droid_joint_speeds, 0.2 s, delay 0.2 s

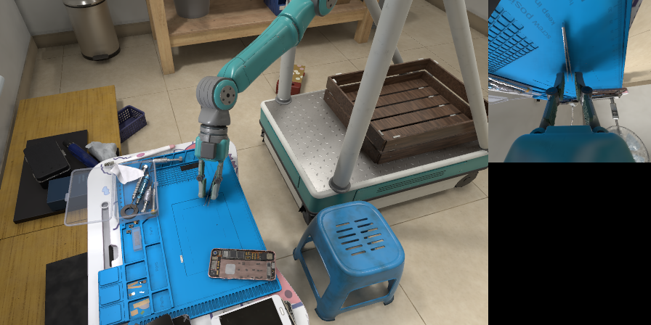R joints -32 9 69 21 -51 141, 779 375 25, 26 49 -83, -88 47 0, 18. Camera 859 895 673, -21 -66 -72, -95 30 1

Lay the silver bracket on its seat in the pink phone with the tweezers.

[0.10, -0.08, -0.22, 1.20, 0.55, -1.12, 0.81]
